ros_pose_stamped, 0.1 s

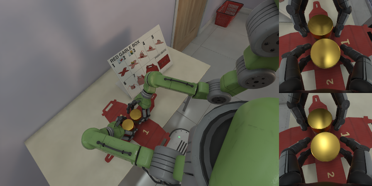R 411 76 50, 11 62 -78, 98 -18 0, 78, tips 19 -47 147, 18 47 147, -18 47 146, -18 -47 147. L 411 148 48, -12 -62 -78, -98 19 0, 77, tips 19 47 146, 18 -47 147, -18 -46 147, -18 47 147. Base. Camera 162 263 791, 37 -37 -85, -81 -57 -10
right_pose: {position: {x: 0.4112, y: 0.0760, z: 0.0500}, orientation: {x: -0.724, y: -0.604, z: -0.255, w: 0.215}}
right_gripper: {position: 0.0777}
right_thumb: {thumb_x: 0.0185, thumb_y: -0.0471, thumb_z: 0.1468}
right_index: {index_x: 0.0184, index_y: 0.0466, index_z: 0.1466}
right_middle: {middle_x: -0.0184, middle_y: 0.0468, middle_z: 0.1464}
right_ring: {ring_x: -0.0184, ring_y: -0.0466, ring_z: 0.1466}
left_pose: {position: {x: 0.4107, y: 0.1483, z: 0.0484}, orientation: {x: 0.599, y: -0.728, z: 0.213, w: 0.258}}
left_gripper: {position: 0.0775}
left_thumb: {thumb_x: 0.0186, thumb_y: 0.0468, thumb_z: 0.1463}
left_index: {index_x: 0.0184, index_y: -0.0467, index_z: 0.1469}
left_middle: {middle_x: -0.0184, middle_y: -0.0464, middle_z: 0.1466}
left_ring: {ring_x: -0.0184, ring_y: 0.0467, ring_z: 0.1467}
base: {forward: 0.0000, left: 0.0000, turn_left: 0.000}

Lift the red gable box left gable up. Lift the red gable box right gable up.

right_pose: {position: {x: 0.4100, y: 0.0720, z: 0.0559}, orientation: {x: -0.724, y: -0.604, z: -0.255, w: 0.215}}
right_gripper: {position: 0.0775}
right_thumb: {thumb_x: 0.0185, thumb_y: -0.0464, thumb_z: 0.1465}
right_index: {index_x: 0.0184, index_y: 0.0468, index_z: 0.1466}
right_middle: {middle_x: -0.0184, middle_y: 0.0472, middle_z: 0.1464}
right_ring: {ring_x: -0.0184, ring_y: -0.0464, ring_z: 0.1468}
left_pose: {position: {x: 0.4116, y: 0.1526, z: 0.0542}, orientation: {x: 0.599, y: -0.728, z: 0.213, w: 0.258}}
left_gripper: {position: 0.0773}
left_thumb: {thumb_x: 0.0185, thumb_y: 0.0462, thumb_z: 0.1464}
left_index: {index_x: 0.0184, index_y: -0.0460, index_z: 0.1469}
left_middle: {middle_x: -0.0184, middle_y: -0.0466, middle_z: 0.1466}
left_ring: {ring_x: -0.0184, ring_y: 0.0470, ring_z: 0.1467}
base: {forward: 0.0001, left: 0.0000, turn_left: 0.000}
